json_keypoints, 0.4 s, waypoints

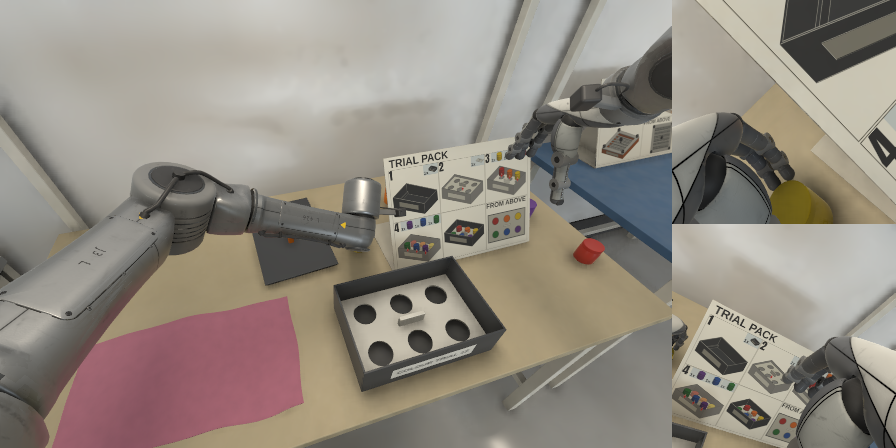R 547 -330 379, 0 0 -100, 100 0 0, 104, tips 9 -10 133, 25 112 135, 7 113 135, -11 113 131. L 731 -84 62, 0 0 -100, -100 0 0, 48, tips 13 -18 134, 26 -82 136, 7 -82 135, -11 -43 71. Base. Head -1 44. Camera 139 -5 666, 72 -2 -69, -2 -100 0
{"right": {"points": [547.0, -330.3, 499.0, 484.8, -330.1, 379.1, 608.5, -330.2, 378.8], "thumb": [8.8, -10.0, 133.1], "index": [24.9, 112.3, 134.9], "middle": [6.5, 112.7, 135.3], "ring": [-11.4, 113.1, 131.3]}, "left": {"points": [731.7, -84.4, 182.1, 697.1, -84.3, 62.3, 765.3, -84.4, 62.0], "thumb": [13.2, -17.7, 134.2], "index": [25.7, -82.3, 135.6], "middle": [6.7, -81.8, 135.3], "ring": [-10.7, -43.4, 71.2]}, "base": [0.0, 0.0, 0.000], "head": [-0.024, 0.763]}

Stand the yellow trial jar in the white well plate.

{"right": {"points": [546.5, -330.0, 499.3, 484.5, -329.9, 379.4, 608.2, -329.9, 379.3], "thumb": [8.8, -9.9, 133.1], "index": [24.9, 112.2, 134.9], "ring": [-11.4, 113.0, 131.4]}, "left": {"points": [731.5, -84.1, 177.2, 708.1, -84.3, 57.3, 754.4, -84.3, 57.2], "thumb": [15.0, -39.0, 130.1], "index": [24.3, -69.0, 133.7], "middle": [6.7, -69.6, 132.3], "ring": [-10.7, -43.4, 69.2]}, "base": [-0.1, 0.0, 0.000]}
